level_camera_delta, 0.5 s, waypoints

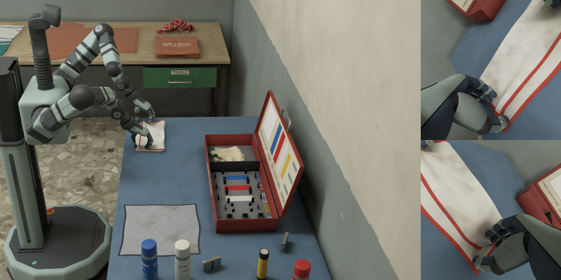R -262 1113 1789, -4 100 1, 98 3 19, 36, tips 12 15 104, 18 64 105, 3 64 106, -11 64 102. L -276 1113 2001, -2 100 0, -100 -2 8, 35, tips 12 -16 104, 18 -63 106, 3 -63 105, -10 -64 102. Base. Camera 1132, 1 52 86, 100 -3 0

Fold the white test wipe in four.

R498460500500500501501t500499500r500500500 L497460500500500500499t500500500i500500500m500500500r500500500 B500500500
